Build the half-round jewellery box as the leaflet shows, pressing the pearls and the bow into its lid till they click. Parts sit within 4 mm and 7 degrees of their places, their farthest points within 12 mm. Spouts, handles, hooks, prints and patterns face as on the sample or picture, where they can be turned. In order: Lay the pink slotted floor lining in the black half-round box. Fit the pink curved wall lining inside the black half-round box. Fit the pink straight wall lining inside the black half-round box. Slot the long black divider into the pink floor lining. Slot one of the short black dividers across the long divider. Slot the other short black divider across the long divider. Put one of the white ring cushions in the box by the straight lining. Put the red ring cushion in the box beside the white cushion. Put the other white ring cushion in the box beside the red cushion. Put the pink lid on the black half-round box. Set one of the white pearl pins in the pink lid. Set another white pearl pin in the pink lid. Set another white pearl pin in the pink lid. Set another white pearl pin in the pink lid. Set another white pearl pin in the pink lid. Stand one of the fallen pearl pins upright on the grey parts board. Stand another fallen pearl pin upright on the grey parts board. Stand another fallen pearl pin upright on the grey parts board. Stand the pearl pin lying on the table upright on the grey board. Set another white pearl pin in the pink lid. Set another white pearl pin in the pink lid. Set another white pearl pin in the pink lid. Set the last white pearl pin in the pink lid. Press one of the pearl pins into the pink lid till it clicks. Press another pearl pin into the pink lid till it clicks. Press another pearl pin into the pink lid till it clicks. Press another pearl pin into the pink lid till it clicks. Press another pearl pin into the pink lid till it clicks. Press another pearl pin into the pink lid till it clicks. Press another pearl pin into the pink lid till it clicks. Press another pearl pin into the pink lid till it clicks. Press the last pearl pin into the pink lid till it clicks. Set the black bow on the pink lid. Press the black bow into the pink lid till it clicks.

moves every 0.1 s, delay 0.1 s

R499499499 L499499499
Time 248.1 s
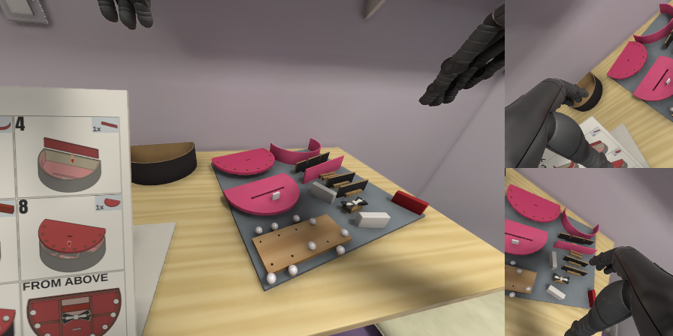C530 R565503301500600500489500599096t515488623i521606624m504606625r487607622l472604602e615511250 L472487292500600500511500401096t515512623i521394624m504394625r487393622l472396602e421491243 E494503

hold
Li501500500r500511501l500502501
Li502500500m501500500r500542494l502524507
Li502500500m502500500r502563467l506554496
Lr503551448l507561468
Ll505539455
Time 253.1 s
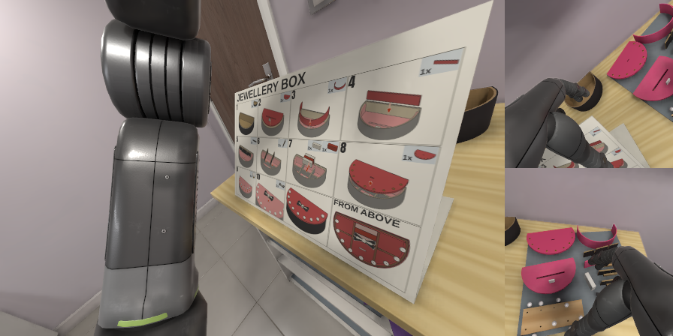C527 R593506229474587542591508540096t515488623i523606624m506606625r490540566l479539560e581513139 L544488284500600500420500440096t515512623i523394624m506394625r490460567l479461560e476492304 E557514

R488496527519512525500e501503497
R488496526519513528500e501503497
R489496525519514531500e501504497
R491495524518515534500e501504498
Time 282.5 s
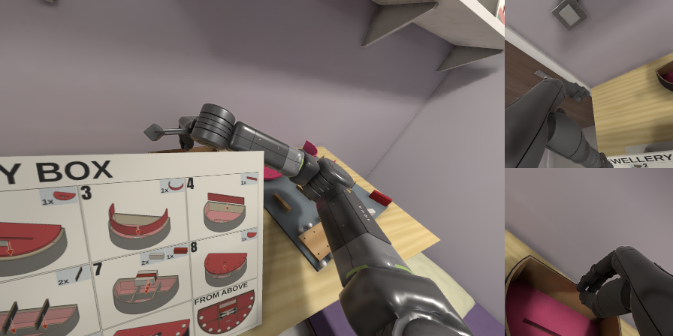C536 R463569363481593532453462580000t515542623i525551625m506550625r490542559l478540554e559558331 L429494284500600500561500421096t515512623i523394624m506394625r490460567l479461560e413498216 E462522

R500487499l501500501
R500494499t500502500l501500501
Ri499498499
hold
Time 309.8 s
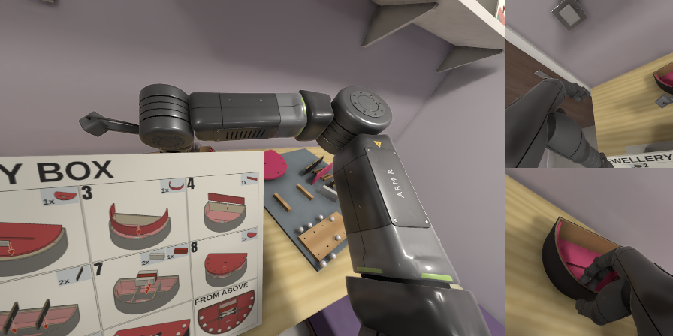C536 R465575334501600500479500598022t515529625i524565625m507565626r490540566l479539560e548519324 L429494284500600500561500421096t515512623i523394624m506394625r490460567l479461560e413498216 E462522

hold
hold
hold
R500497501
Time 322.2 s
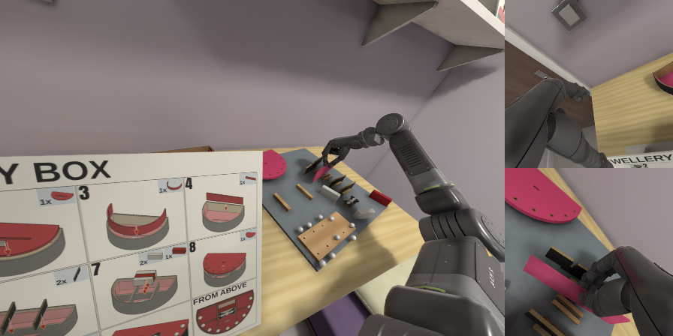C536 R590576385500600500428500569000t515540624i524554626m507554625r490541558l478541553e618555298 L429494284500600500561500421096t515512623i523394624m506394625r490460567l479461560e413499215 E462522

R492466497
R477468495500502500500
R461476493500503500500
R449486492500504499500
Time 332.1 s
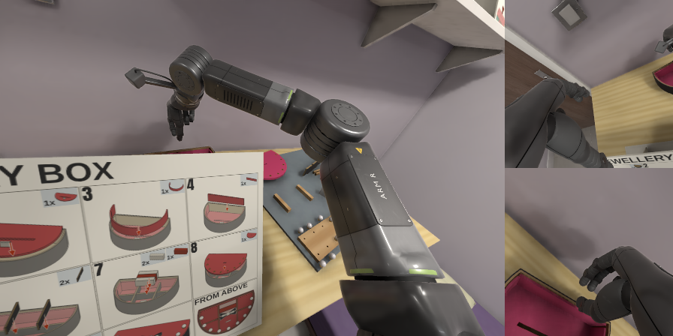C536 R454564368500600500446500584015t516532625i524562625m507561626r490541566l479539559e545525326 L429495284500600500561500421096t515512623i523394624m506394625r490460567l479461560e413499215 E462522

hold
hold
R506499500t499497500i500503500m500503500
R513499501500499500500e510500501
R522500503i500502500e520501502
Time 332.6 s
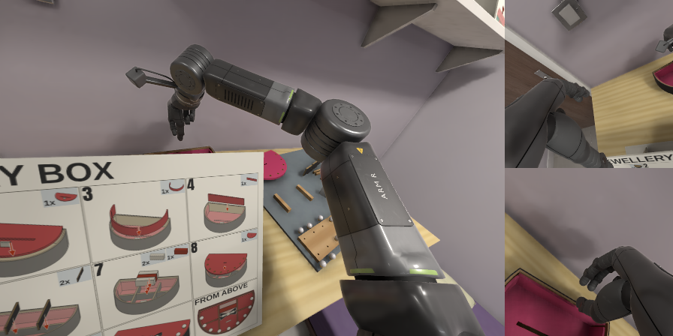C536 R456564369500600500446500584017t515531625i524563625m507563625r490541566l479539559e545525326 L429495285500600500561500421096t515512623i523394624m506394625r490460567l479461560e413499215 E462522

R530500505501498500500t500499500e527502501
R540502507501497500500e537506501
R547502508501497500500e543509500
R553502509500497500500e549512497
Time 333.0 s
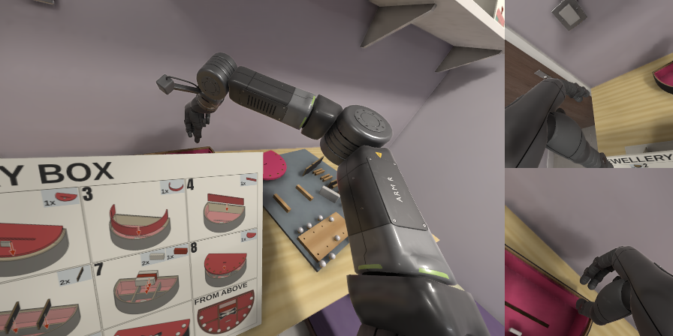C536 R469565371499600501443499582020t515529625i524564625m507564626r490541566l479539559e556525327 L429494284500600500561500421096t515512623i523394624m506394625r490460567l479461560e413498215 E462522

R555500509500497501500e547513495
R555501509501497501500e545515493
R555502509501497500500e544516490
R554502510501496500500e540515488
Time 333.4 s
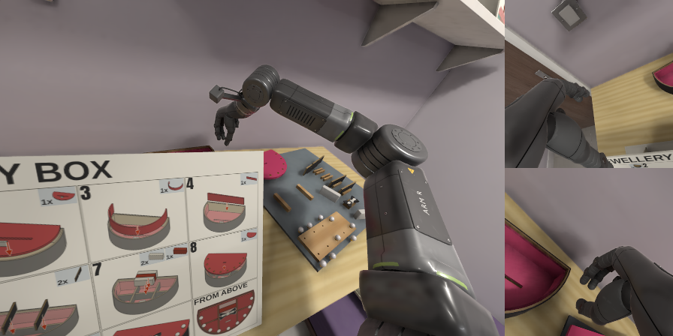C536 R491566376498600502440497580020t515529625i524564625m507564626r490541566l479539559e576531325 L430494284500600500561500421096t515512623i523394624m506394625r490460567l479461560e413498215 E462522

R554502510500497500500e538515486
R554503509500497500500e534516486
R554502509501497500500e532515484
R554501509501497500500
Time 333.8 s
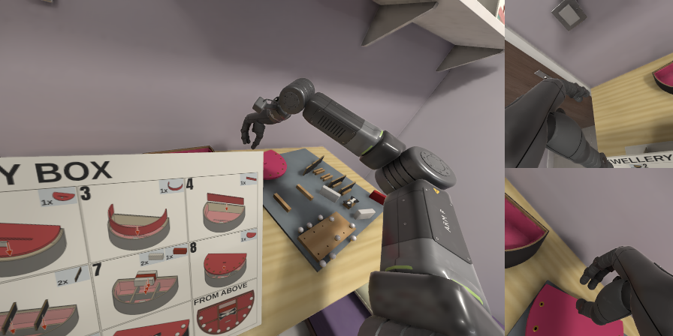C536 R513568380498600503436496577020t515529625i524564625m507564626r490541566l479539559e593537319 L429494284500600500561500421096t515512623i523394624m506394625r490460567l479461560e413499215 E462522

R555501510501497500500
R554502510500496500500
R554502509500496501500
R554502509501497501500
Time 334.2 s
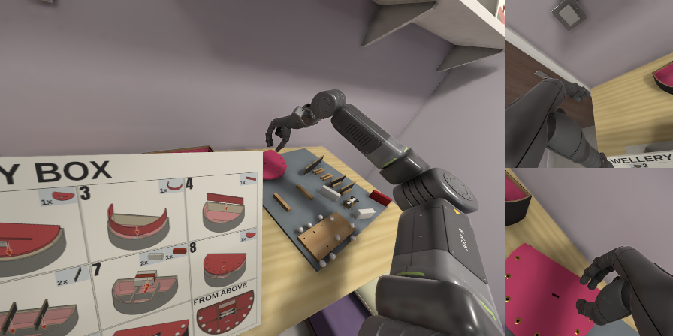C536 R536569385497600503432495573020t515529625i524564625m507564626r490541566l479539559e604544313 L429494284500600500561500421096t515512623i523394624m506394625r490460567l479461560e413499215 E462522

R555501509501497500500
R555501510501497500500
R554502509501497500500
R553502509501497500500
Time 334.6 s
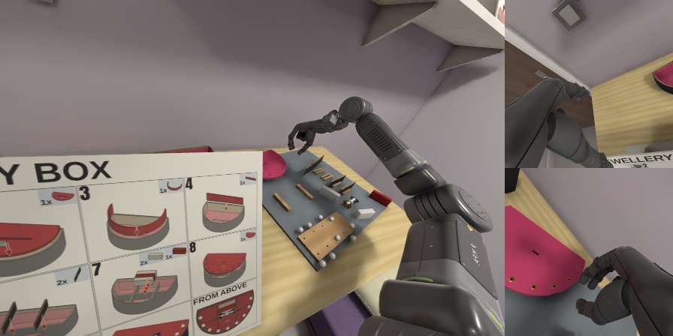C536 R558570390495600505429493570020t515529625i524564625m507564626r490541566l479539559e611548307 L429494284500600500561500421096t515512623i523394624m506394625r490460567l479461560e413499215 E462522

R550502508500497500500
R543502507500497500500
R535503506501498500500
R523505504
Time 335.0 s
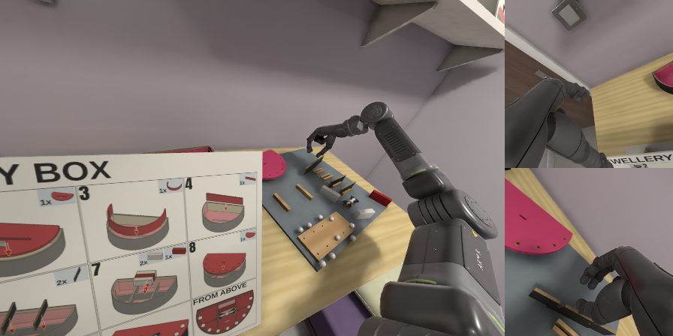C536 R577572393495600505426493567020t515529625i524564625m507564626r490541566l479539559e612550305 L429494284500600500561500421096t515512623i523394624m506394625r490460567l479461560e413499215 E462522

R512506501
hold
R501500499
R499498499500499500500
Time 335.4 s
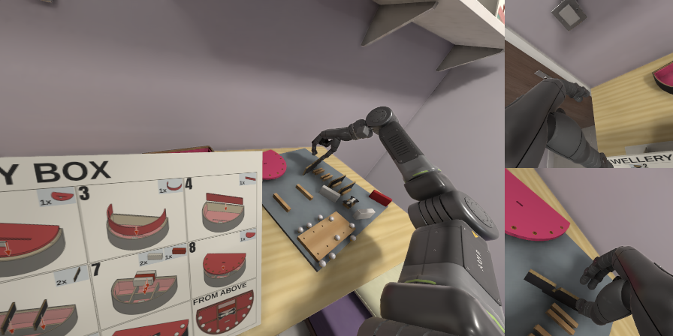C536 R582574394495600505426493567020t515529625i524564625m507564626r490541566l479539559e613550305 L429494284500600500561500421096t515512623i523394624m506394625r490460567l479461560e412499215 E462522

hold
hold
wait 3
R499498498
hold
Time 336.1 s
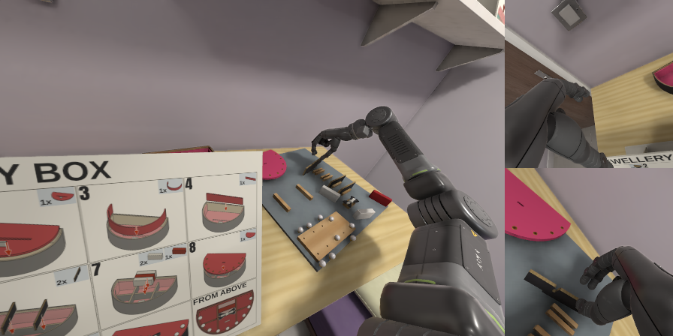C536 R582574395494600505426493567020t515529625i524564625m507564626r490541566l479539559e613550305 L429494284500600500561500421096t515512623i523394624m506394625r490460567l479461560e413499215 E462522

hold
hold
R500503499
R501508499
R501514498500501500500
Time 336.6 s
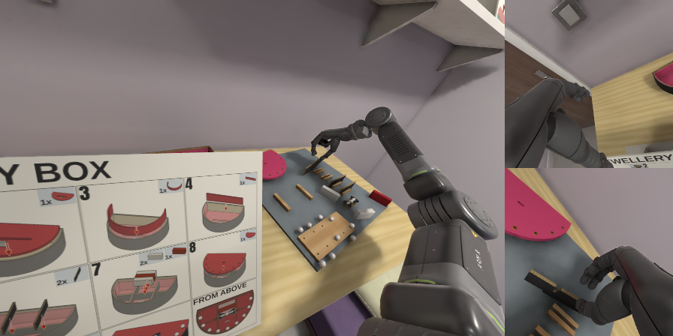C536 R582575395495600505426493567020t515529625i524564625m507564626r490541566l479539559e613550305 L429494284500600500561500421096t515512623i523394624m506394625r490460567l479461560e413499215 E462522

R501516498
R501514498
R500510499
hold
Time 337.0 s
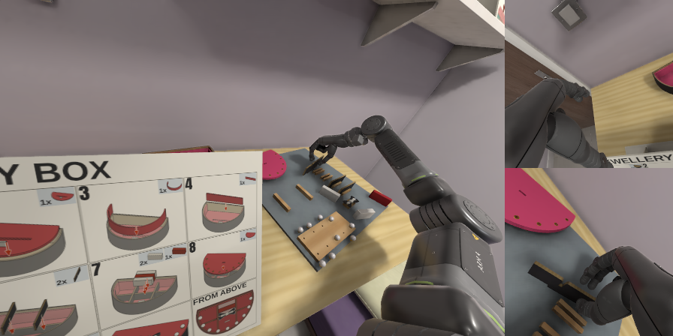C536 R582581394495600505426493567020t515529625i524564625m507564626r490541566l479539559e614552303 L429494284500600500561500421096t515512623i523394624m506394625r490460567l479461560e413499215 E462522

R499500499
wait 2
Rt500506500i500495500m500494500
hold
Rt500506500i500494500m500494500
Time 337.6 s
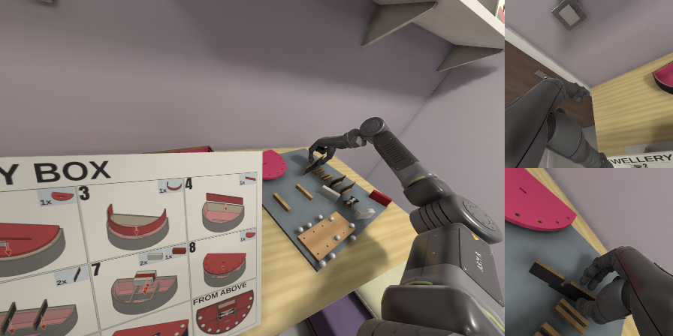C536 R582582395494600505426493567015t515532625i524562626m507562626r490541566l479539559e614552303 L429494284500600500561500421096t515512623i523394624m506394625r490460567l479461560e413499215 E462522

R500498498t500505500i500494500m500494500
Rt500505500i500494500m500494500
Rt500505500i500494500m500494500
Rt500502499i500497499m499498499
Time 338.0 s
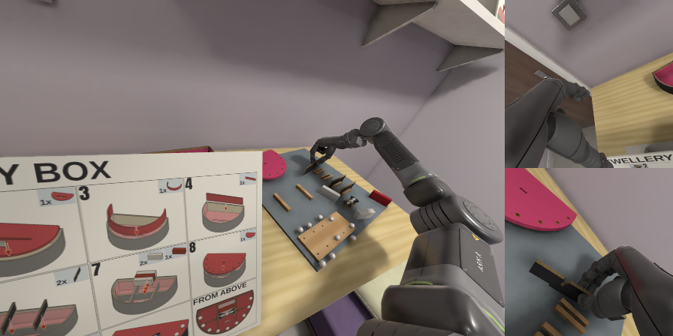C536 R582582394494600505426493567003t515537625i524555626m507554626r490541566l479539559e614552303 L429494284500600500561500421096t515512623i523394624m506394625r490460567l479461560e413499215 E462522

Rt501509496i499496498m499496497r500500499l500500499
Rt502517493i498494496m499493495r500500497l500500497
Rt503521491i498492496m499491495
Rt502520492r500500497
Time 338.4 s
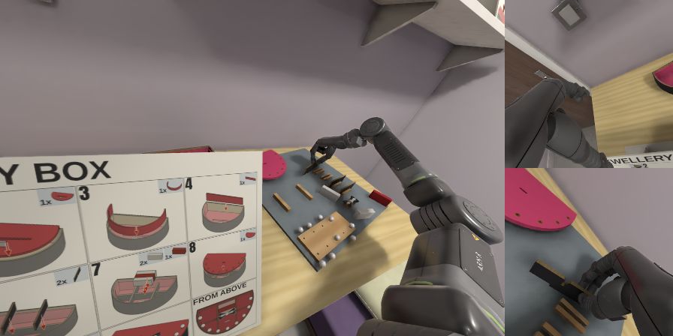C536 R582582394494600505426493567000t515539624i524554625m506554625r490541564l479539557e614552303 L429494284500600500561500421096t515512623i523394624m506394625r490460567l479461560e413499215 E462522

Rt502519493i498491497r500500497l501501498
Rl501501498
Rr500500497l501501498
Rl500500498
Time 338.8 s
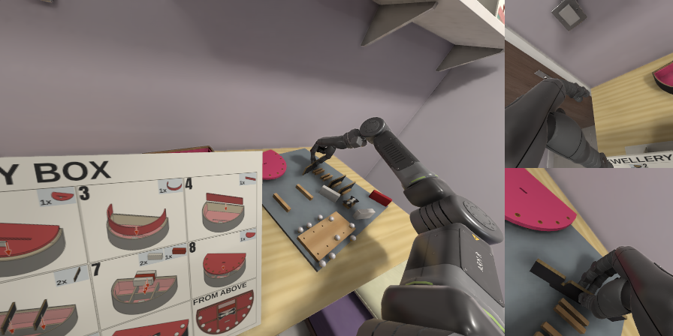C536 R582582394494600505426493567000t515539624i524554625m506554625r491541561l479540555e614552303 L429494284500600500561500421096t515512623i523394624m506394625r490460567l479461560e413499215 E462522

R500497499r499500497l500500498
R500493499
R500489499r500501498l500501498
R499483499
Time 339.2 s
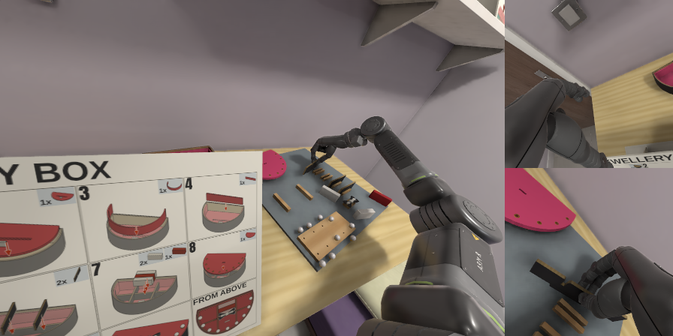C536 R582581395494600505426493567000t515539624i524554625m506554625r490540558l479541553e614552303 L429494284500600500561500421096t515512623i523394624m506394625r490460567l479461560e413499215 E462522

R499479498
R497470498r499501499l500501499
R492465496
R476468491500501500500
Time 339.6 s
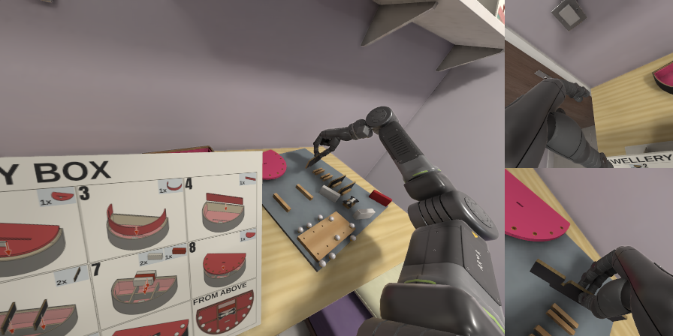C536 R582572394494600505426492567000t515539624i524554625m506554625r490542557l478542551e613550305 L429494284500600500561500421096t515512623i523394624m506394625r490460567l479461560e412499215 E462522

R460477486500503500500i497490496r500501499
R450487483500504500500
R446493482500503500500
R446497482500503500500
